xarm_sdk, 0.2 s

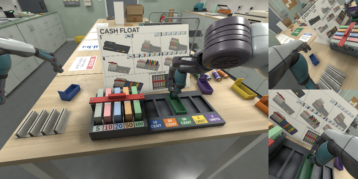R 620 -217 66, 2 2 -100, 100 -4 2, 11, tips 21 42 153, 29 73 155, 5 74 154. L 602 262 153, 0 0 -100, -87 50 0, 119, tips 21 30 142, 30 -146 143, 6 -147 144. Base. Head -7 39. Camera 267 -10 369, 78 -9 -62, -12 -99 0
right.set_servo_cartesian([620.5, -216.8, 65.9, 179.1, -1.0, 87.5])
right.set_gripper_position(81)
right.move_thumb(20.7, 42.1, 153.3)
right.move_index(29.5, 73.1, 154.9)
right.move_middle(5.4, 74.4, 154.0)
left.set_servo_cartesian([602.3, 262.3, 153.2, 180.0, 0.2, -119.8])
left.set_gripper_position(850)
left.move_thumb(21.3, 29.7, 142.0)
left.move_index(29.8, -145.5, 142.7)
left.move_middle(6.1, -146.6, 144.0)
base.move(0.0, 0.0, 0.0)
head.move(-6.9, 38.6)

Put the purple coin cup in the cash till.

right.set_servo_cartesian([625.5, -226.0, 84.9, 179.0, -1.0, 87.3])
right.set_gripper_position(115)
right.move_thumb(20.8, 39.3, 153.3)
right.move_index(29.5, 76.3, 155.0)
right.move_middle(5.5, 75.9, 154.0)
left.set_servo_cartesian([602.1, 262.5, 152.9, 180.0, 0.2, -119.8])
left.move_thumb(21.4, 29.8, 141.9)
left.move_index(29.9, -146.5, 142.8)
